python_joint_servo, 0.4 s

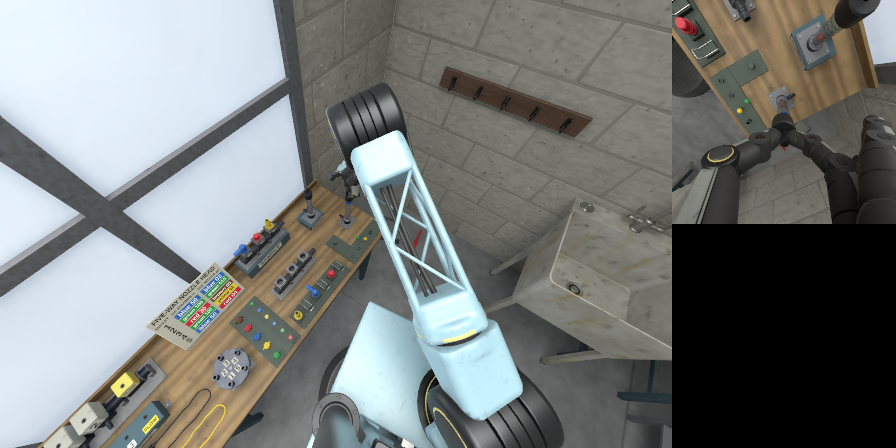R joints -52 62 -20 82 31 38 -31, 663 498 268, 2 4 -100, 66 75 5, 5, tips 0 -15 175, 30 109 170, 0 14 177, -30 109 170. Torso joints 855. Base. Head 27 59. Camera 1 234 1171, 46 23 -86, 45 -89 0
arm.servo_j([-0.905, 1.088, -0.350, 1.435, 0.541, 0.671, -0.539])
arm.gripper.move(0.005)
arm.move_thumb(0.000, -0.015, 0.175)
arm.move_index(0.030, 0.109, 0.170)
arm.move_middle(0.000, 0.014, 0.177)
arm.move_ring(-0.030, 0.109, 0.170)
torso.move(0.855)
base.move(0.000, 0.000, 0.000)
head.move(0.464, 1.031)

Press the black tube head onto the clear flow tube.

arm.servo_j([-0.899, 1.099, -0.347, 1.422, 0.542, 0.666, -0.539])
arm.gripper.move(0.000)
arm.move_thumb(0.000, 0.018, 0.155)
arm.move_middle(0.000, -0.036, 0.142)
head.move(0.462, 1.031)
